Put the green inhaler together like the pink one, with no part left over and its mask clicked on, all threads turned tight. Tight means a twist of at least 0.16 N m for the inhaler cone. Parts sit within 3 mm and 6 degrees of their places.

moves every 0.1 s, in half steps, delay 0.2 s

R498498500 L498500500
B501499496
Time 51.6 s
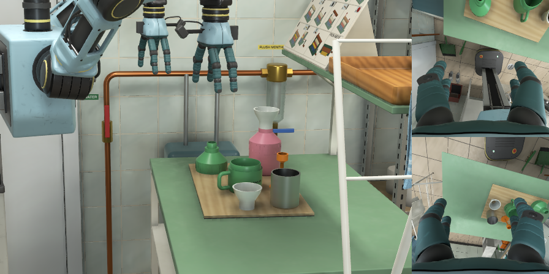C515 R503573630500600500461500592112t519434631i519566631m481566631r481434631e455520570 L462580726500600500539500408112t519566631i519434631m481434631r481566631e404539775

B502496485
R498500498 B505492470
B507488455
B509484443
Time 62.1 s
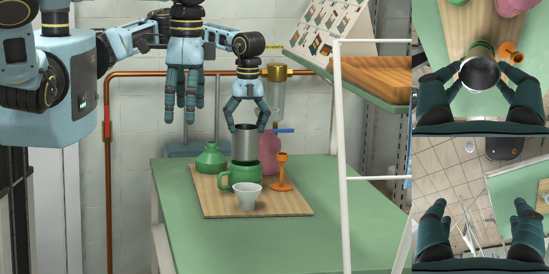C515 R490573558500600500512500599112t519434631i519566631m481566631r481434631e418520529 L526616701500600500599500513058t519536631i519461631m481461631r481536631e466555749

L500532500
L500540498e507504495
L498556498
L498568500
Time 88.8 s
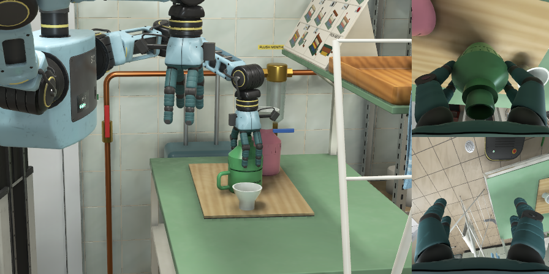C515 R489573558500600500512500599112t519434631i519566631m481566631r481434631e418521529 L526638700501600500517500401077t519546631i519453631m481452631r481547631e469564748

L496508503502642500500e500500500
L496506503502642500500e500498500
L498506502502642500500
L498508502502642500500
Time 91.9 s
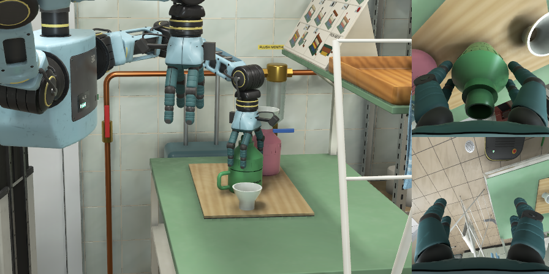C515 R490573558500600500512500599112t519434631i519566631m481566631r481434631e418520529 L526638700500600500463500407094t519555631i519445631m481445631r481555631e469564748

L498498498500358498500
L498500498500358498500
L498500500500360498500
L498498500498360500500e502496498
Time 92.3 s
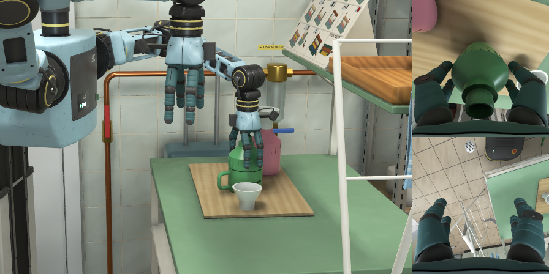C515 R490573558500600500512500599112t519434631i519566631m481566631r481434631e418520529 L526638700500600500541500409094t519555631i519445631m481445631r481555631e469564748

L498498500498358500500
L498498500498358500500
L498500500500358500500
L498498500500364500500
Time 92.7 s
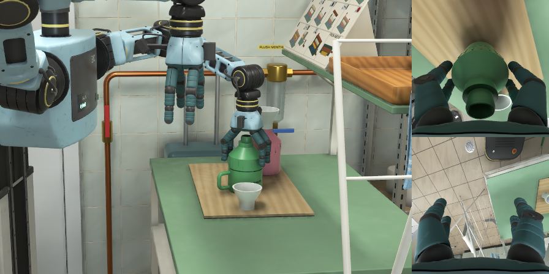C515 R490573558500600500512500599112t519434631i519566631m481566631r481434631e418521529 L526638700501600500594499466094t519555631i519445631m481445631r481555631e469564748

L498500500500388500500e505496495
L498498500500418500500
L498498500500452500500
hold
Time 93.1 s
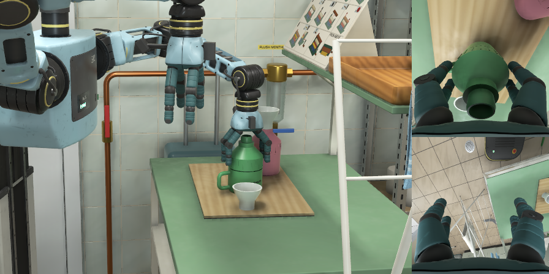C515 R490573558500600500512500599112t519434631i519566631m481566631r481434631e418521529 L526638700501600500593499536094t519555631i519445631m481445631r481555631e469564748

hold
Lt500494500i500505500m500505500r500496500
hold
Lm500505500r500496500
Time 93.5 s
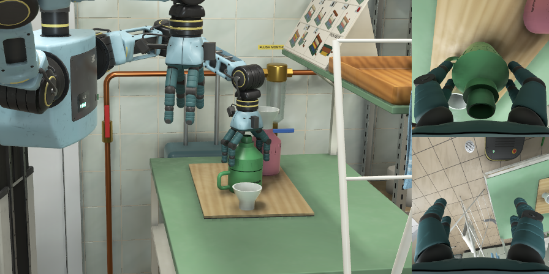C515 R490573558500600500512500599112t519434631i519566631m481566631r481434631e418520529 L526638700500600500587500550094t519555631i519445631m481445631r481555631e469563748

Li500505500m500505500r500495500
Lt500500501i500505500m500505500
Li500505500m500501500r500495500
Lt500493501i500509501m500509501r500492501
Lt500478499i500528498m500529498r500471498
Lt500465495i500547491m500548491r500452491
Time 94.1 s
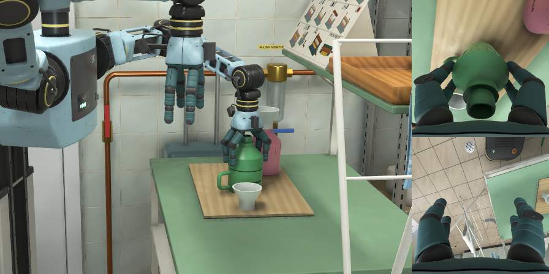C515 R490573558500600500512500599112t519434631i519566631m481566631r481434631e418520529 L526638700500600500587499549083t519551632i519451631m481450631r481550631e469563748

Lt500463493i500553486m500554486r500447486
L496500499500502500500i500553486
L496504499500516500500t499466494i500554486
L496508499500536500500
L498508500500570500500
L498510500502602500500
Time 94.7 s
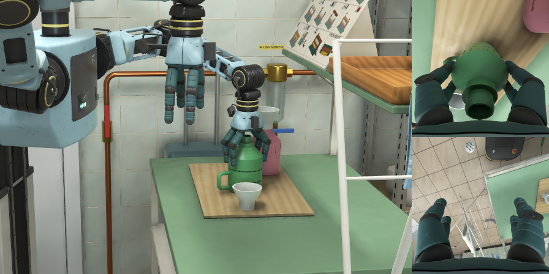C515 R490573558500600500512500599112t519434631i519566631m481566631r481434631e418520529 L526638700500600500588500548078t520546631i519452631m481452631r481547631e469563748

L498510500502626500500
L496510501502638500500e505500495
L496512501502640500500
L496512501502642500500
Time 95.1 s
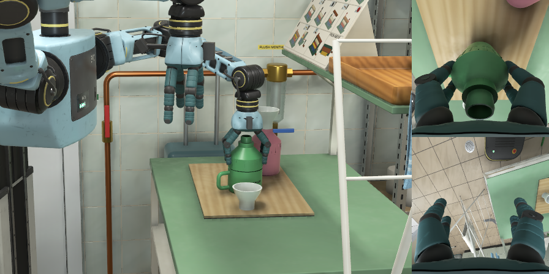C515 R489573558500600500512500599112t519434631i519566631m481566631r481434631e418520529 L526638700500600500600500502078t519546631i519452631m481452631r481547631e469564748

L498512502502642500500
L498514502500642500500
L498514502500640500500
L498514502500640500500e500500500
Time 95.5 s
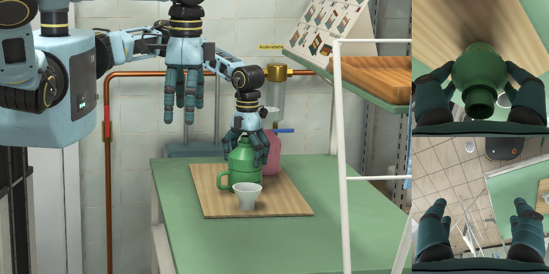C515 R489573558500600500512500599112t519434631i519566631m481566631r481434631e419520529 L526638700500600500571500430078t519546631i519452631m481452631r481546631e469564748

L498514502502640500500e500500500
L498516502502642500500e500500500
L498516502502642500500e500502500
L498516502500642500500e500502500
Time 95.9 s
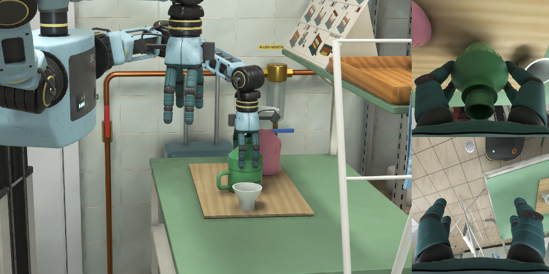C515 R489573558500600500512500599112t519434631i519566631m481566631r481434631e419520529 L526638700500600500501500400078t519546631i519452631m481452631r481546631e470564748

L500518502500640500500
L500518502502636500500
L500520502502612500500
L500522502502586500500
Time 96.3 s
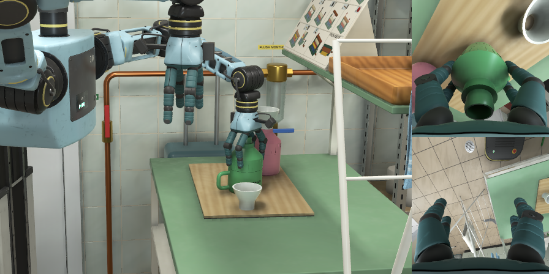C515 R489573558500600500512500599112t519434631i519566631m481566631r481434631e419520530 L526639700500600500429500429078t519546631i519452631m481451631r481546631e469564748

L500522502500566500500
L500522502500556500500
L500522502500554500500
L500522502500554500500
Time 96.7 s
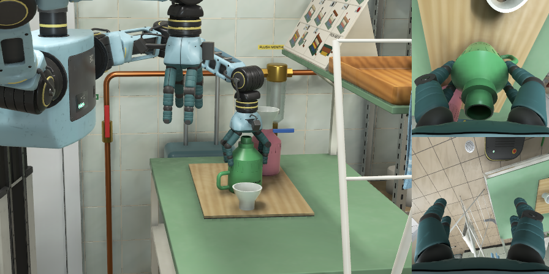C515 R489573558500600500512500599112t519434631i519566631m481566631r481434631e419520530 L526639700500600500403500477078t519546631i519452631m481452631r481546631e470564748

L500522502500552500500
L500522500500550500500
L500522500500536500500
hold
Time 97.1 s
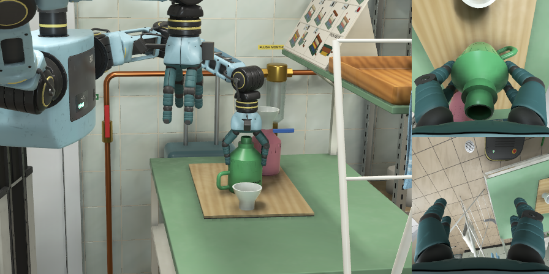C515 R489573558500600500512500599112t519434631i519566631m481566631r481434631e419520530 L526639700500600500400500506078t519546631i519452631m481452631r481546631e470565748

hold
hold
hold
L499512504e500498500
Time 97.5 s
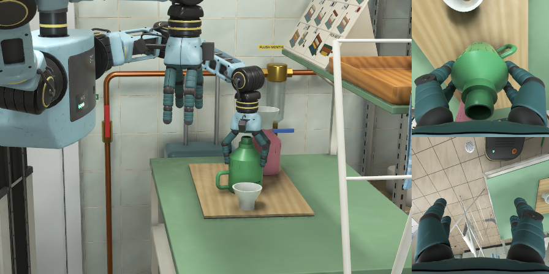C515 R489573558500600500512500599112t519434631i519566631m481566631r481434631e419520530 L526639699500600500402500520078t519546630i519452631m481452631r481546631e470565748

L499504504500502500500t499474497i500541493m500542493r500460493e496492503
L499502504t500491500i500515500m500515500r500486500
Lt500501500i500499500m500499500r500501500
Lt500503500i500497500m500497500r500503500
L497502505t500504500i500495500m500495500r500504500
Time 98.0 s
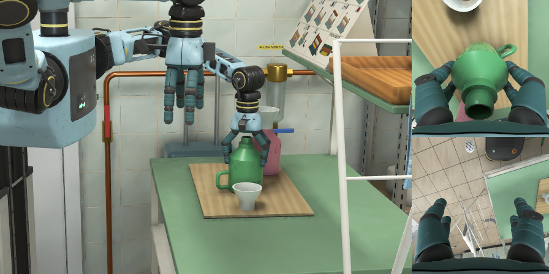C515 R490573558500600500512500599112t519434631i519566631m481566631r481434631e419520529 L526639699500600500402500521079t519547630i519451631m481451631r481547631e470564748

Lt499510500i500491500m500491500r500509500
Lt499510500i500491500r500507500
Lt499505501i500496500m500497500r500505500
L498496498t500500501i500501500m500501500
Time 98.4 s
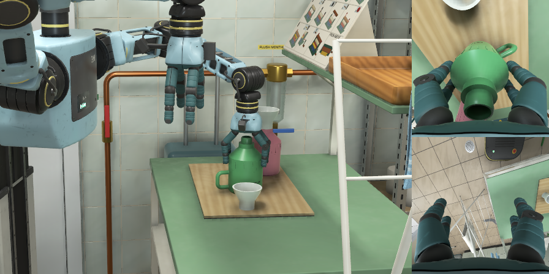C515 R490573558500600500512500599112t519434631i519566631m481566631r481434631e418520529 L526639700500600500402500521090t520552630i519446631m481446631r481551631e469564748

L498478498
L499456496t500498500
L498432484
L497422468
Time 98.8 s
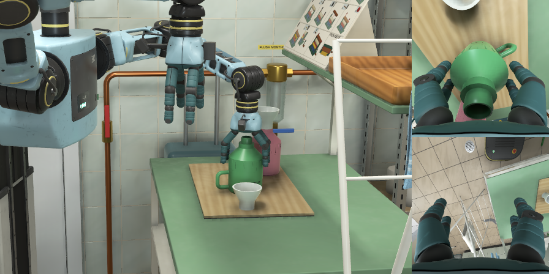C515 R490573558500600500512500599112t519434631i519566631m481566631r481434631e418520529 L526638700500600500402500521098t519557631i519443631m481443631r481556631e469564748

L496436436
L498464407
L498500383
L496530373e567498423
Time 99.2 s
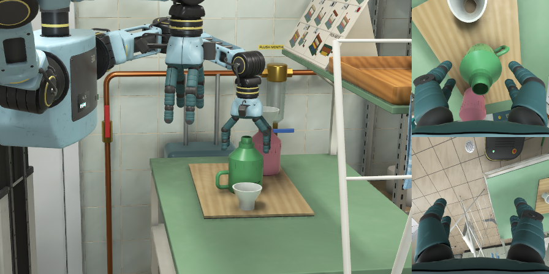C515 R490573558500600500512500599112t519434631i519566631m481566631r481434631e418520529 L526627696501600500402501521096t519556631i519444631m481444631r481556631e470561747

L495554375e566506415
L493568388t500495500i500505500m500505500r500495500
L496570420498502500500
L495562452t500495500i500505500m500505500
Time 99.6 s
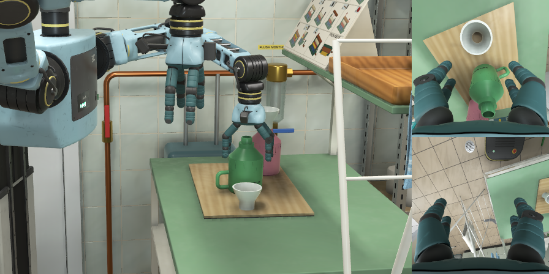C515 R490573558500600500512500599112t519434631i519566631m481566631r481434631e418520529 L526630676500600501402500521096t519556631i519444631m481444631r481556631e480560736

L497542478t500495500i500505500m500505500r500495500
Lt500496500i500505500m500505500r500495500
Li500506501m500505501r500495501
Lt500486500i500522500m500522500r500478500
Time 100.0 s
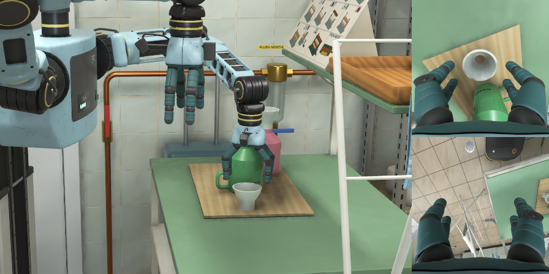C515 R490573558500600500512500599112t519434631i519566631m481566631r481434631e418520529 L526640665499600501402499522085t519550631i519449631m481449631r481551631e486563727

Lt500495500i500508500m500508500r500493500
Lt500501500i500498499m500498499r500502499
Lt500507500
hold
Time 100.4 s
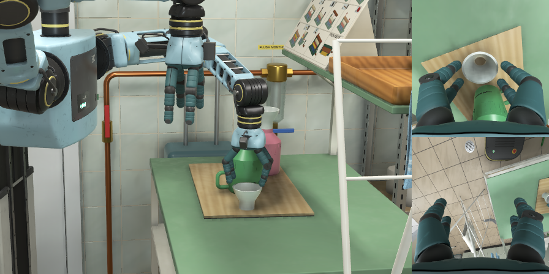C515 R490573558500600500512500599112t519434631i519566631m481566631r481434631e418520529 L525641665500600500402500522061t519540631i519463632m481463632r481538632e486564727

L498500502i500496500
hold
hold
hold
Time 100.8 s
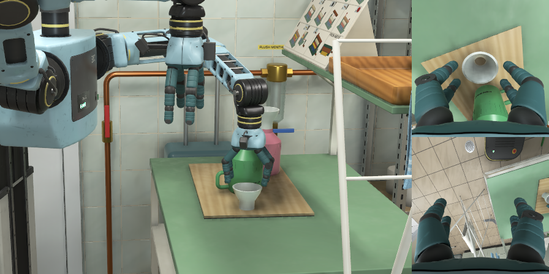C515 R490573558500600500512500599112t519434631i519566631m481566631r481434631e418520529 L526641665500600500402500522077t519547631i519454631m481454631r481547631e486564727

L498516502
L498536502
L498560502
L498574502
L498570502
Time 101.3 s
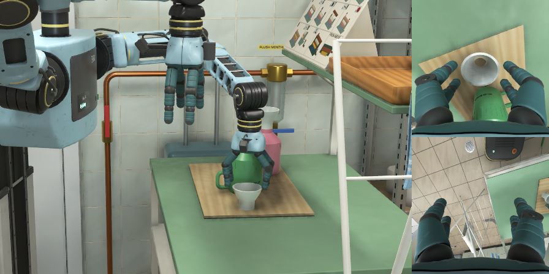C515 R490573558500600500512500599112t519434631i519566631m481566631r481434631e418520529 L526644665500600500402500522077t519547631i519453631m481454631r481547631e486565727

L498556502
L498534500
hold
hold
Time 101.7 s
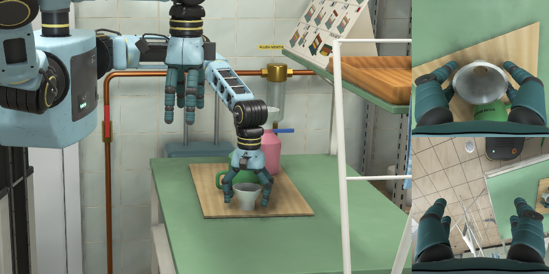C515 R490573558500600500512500599112t519434631i519566631m481566631r481434631e418520529 L526655666499600500402499522077t519547631i519453631m481454631r481547631e487570725

Lt500495500i500506500m500507500r500493500
Lt500488500i500512500m500513500r500487500
Li500512500
Lt500489500i500512500m500512500r500488500
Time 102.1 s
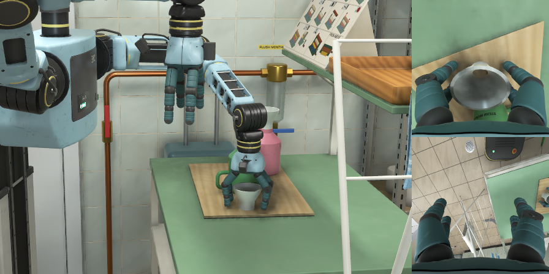C515 R490573558500600500512500599112t519434631i519566631m481566631r481434631e418520529 L526656665500600500402500522073t519545631i519455631m481456631r481545631e487571725

Lt500497500i500505500m500505500r500495500
Lt500490498i500516497m500516497r500484497
Lt500497500i500504500m500504500r500496500
Lt500488498i500516497m500516497r500484497
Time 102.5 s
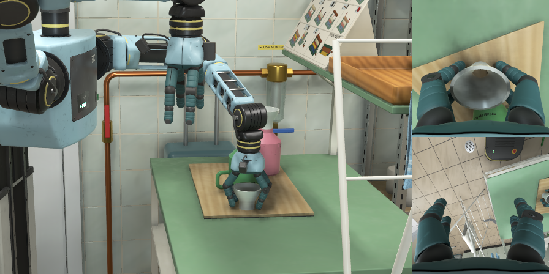C515 R490573558500600500512500599112t519434631i519566631m481566631r481434631e418520529 L526656665500600500402500522050t519533631i519467631m481468631r481532631e487571725

Lt500497501i500502501m500502501r500498501
Lt500496500i500503501m500503501r500497501
Lt500497501i500502502m500502502r500498502
Lt500496500m500503501r500497501
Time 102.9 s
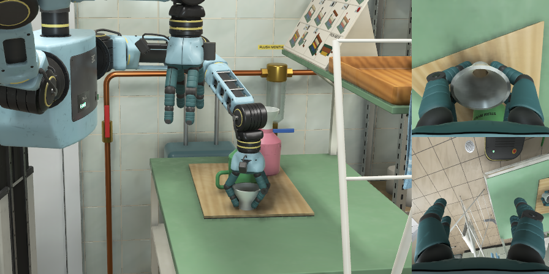C515 R490573558500600500512500599112t519434631i519566631m481566631r481434631e418520529 L526656665500600500402500522030t519525630i519478630m481479630r481522630e487571725

Lt500496500i500505500m500504500r500496500
Lt500495500i500503500m500502500r500499500
Lt500495498i500509497m500508497r500492497
Lt500488496i500521492m500520492r500479492
Lt500484493i500529486m500528487r500472487
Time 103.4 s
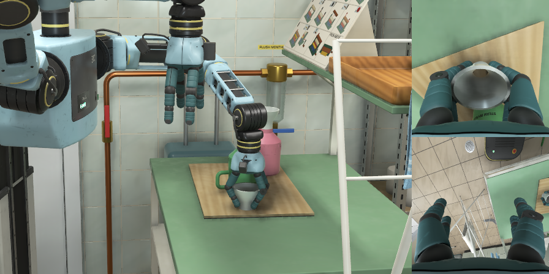C515 R490573558500600500512500599112t519434631i519566631m481566631r481434631e418520529 L526656665500600500402500522025t519521631i519479632m481480631r481520631e487571725

Li500527487
L498496500t500485494
L498478502t499485494r500475488
L499454506i500526488r500474488
L499420518t499484494i500526487m500525487r500474487
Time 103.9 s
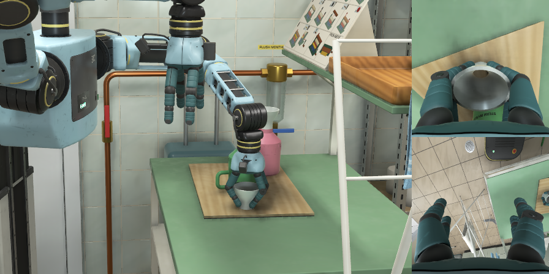C515 R490573558500600500512500599112t519434631i519566631m481566631r481434631e418520529 L526656665500600500402500522018t519518629i519483630m481484630r481517630e487571725

L499394535i500527487m500526487e478452540
L498380555t500483493i500528486m500527486r500473486e468446552
L499376573e459448559
L499378585
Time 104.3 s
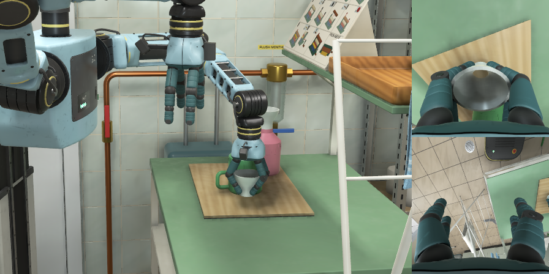C515 R490573558500600500512500599112t519434631i519566631m481566631r481434631e418520529 L526646668500600500402500522018t519518629i519483630m481485630r481516630e485566728

L500382591
L499392597
L499402597
L500428591
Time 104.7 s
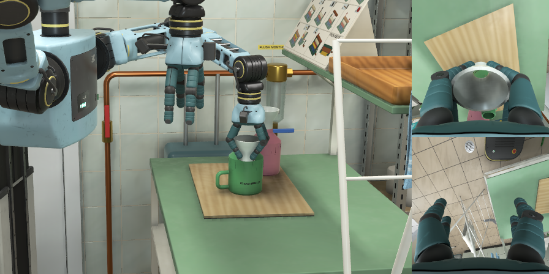C515 R490573558500600500512500599112t519434631i519566631m481566631r481434631e418520529 L526626680500600499402501522018t520518629i519483630m481485629r481516629e478559739

L501458581
L499496559
L499522535
L498526514
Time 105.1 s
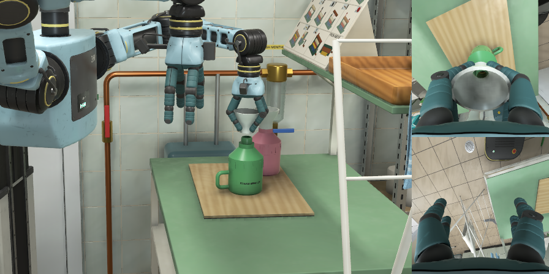C515 R490573558500600500512500599112t519434631i519566631m481566631r481434631e418520529 L526613695500600499403500522018t520518629i519483630m481485629r481516629e469557747

hold
L498506500
hold
hold
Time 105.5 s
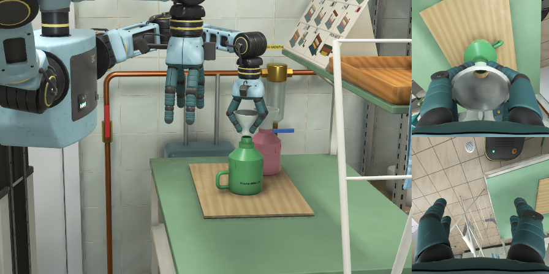C515 R490573558500600500512500599112t519434631i519566631m481566631r481434631e418520529 L526616700500600500402500522018t520518629i519483630m481485629r481516629e468558749

hold
L498510500
L498522500
L498534500
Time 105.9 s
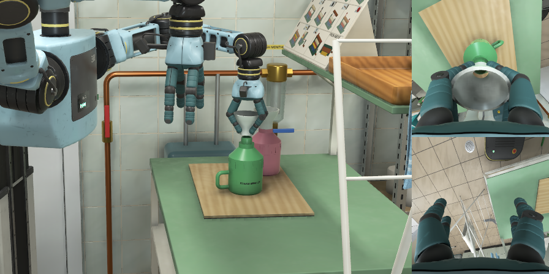C515 R490573558500600500512500599112t519434631i519566631m481566631r481434631e418520529 L526617700500600500402500522018t520518629i519483630m481485629r481516629e468559749

L498536500
L498534500e504504497
L498530500e504502497
L498526500
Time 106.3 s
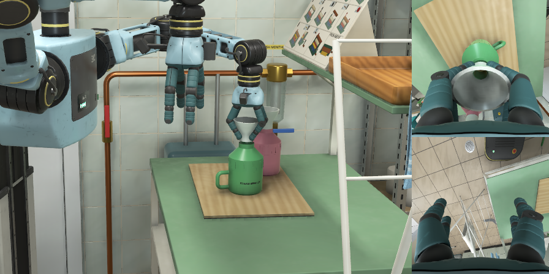C515 R490573558500600500512500599112t519434631i519566631m481566631r481434631e418520529 L526622700500600500402500522018t520517629i519483630m481485629r481516629e468560749

L498532500
L498532500
hold
L498518500500500502500
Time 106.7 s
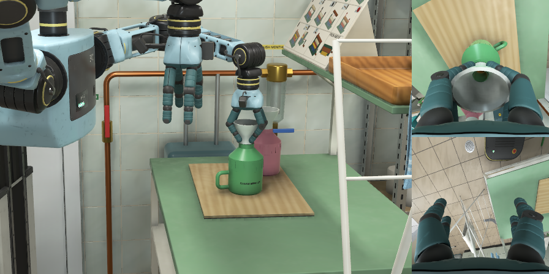C515 R489573558500600500512500599112t519434631i519566631m481566631r481434631e419520529 L526623699501600500402501522017t520517629i519484629m481486629r481515629e468560749

L496508501
L496498501
L496490501
L496488501
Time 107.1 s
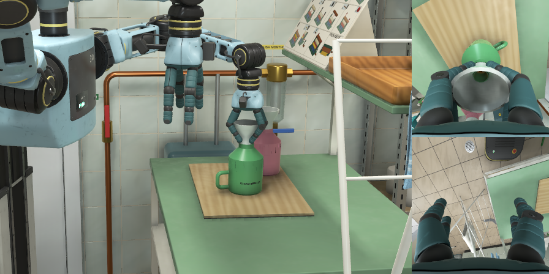C515 R489573558500600500512500599112t519434631i519566631m481566631r481434631e419520529 L526623699501600500402501522016t520517628i519484629m481486629r481515629e468560749

hold
hold
hold
hold
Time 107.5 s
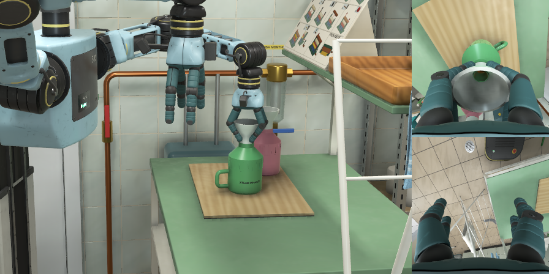C515 R490573558500600500512500599112t519434631i519566631m481566631r481434631e418520529 L526623700500600500402500522016t520517629i519484629m481486629r481516629e468560749

hold
hold
L498502500
L498506500t499488496i500521491m500520491r500479491
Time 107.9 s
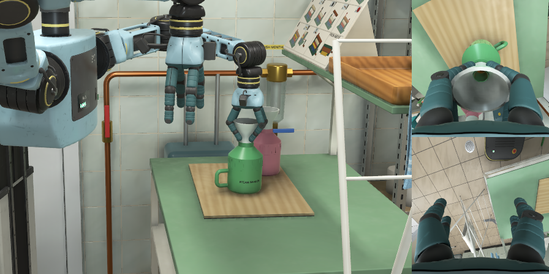C515 R490573558500600500512500599112t519434631i519566631m481566631r481434631e418520529 L526622700500600500402500522016t520517629i519484629m481486629r481516629e468560749

Lt500496499i500507498m500507498r500493498
L498502498t500501500i500499500m500499500r500501500
Lt500503500i500497500m500497500r500503500
Lt500504500i500495500m500496500r500504500
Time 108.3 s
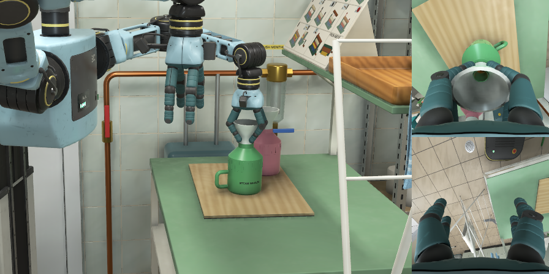C515 R490573558500600500512500599112t519434631i519566631m481566631r481434631e418520529 L526623700500600500402500522018t520518629i519483630m481485629r481517630e468560749

Lt499519501i500480501m500479501r500519501
Lt499532501i500467500m500467501r500532500
Lt498531500i500475501m500474501r500535499
Lt499513500i500486500m500485500r500517500
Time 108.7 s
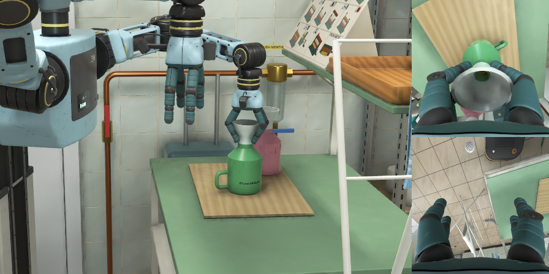C515 R490573558500600500512500599112t519434631i519566631m481566631r481434631e419520529 L526623700500600500402500522039t520529630i519473631m481475630r481526630e468560749

Lt499500500i500497500r500503500
L498496500t500495501
L498482500
L498462500
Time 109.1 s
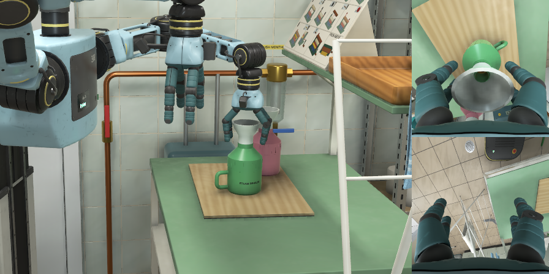C515 R490573558500600500512500599112t519434631i519566631m481566631r481434631e418520529 L526623699500600500402500522078t519548631i519454631m481455631r481549631e468560749

L498432500
L496406501
L484392499
L463394498e479470509
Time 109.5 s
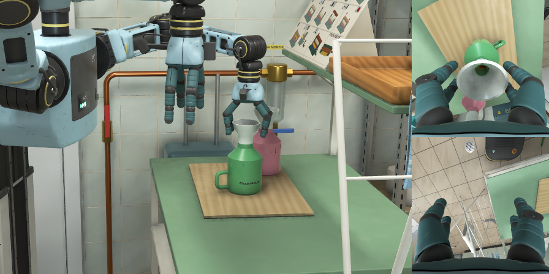C515 R490573558500600500512500599112t519434631i519566631m481566631r481434631e418520529 L526616700500600500402500522076t519546631i519454631m481454631r481547631e468559749

L429422497e465482522
L400454497e451498534
L384480498e443512539
L384494498
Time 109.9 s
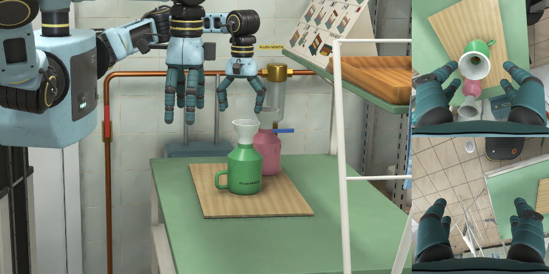C515 R490573558500600500512500599112t519434631i519566631m481566631r481434631e418520529 L520601699501600500403501522076t519546631i519454631m481454631r481547631e464555750

L405500499
L429500499
L457502499
hold
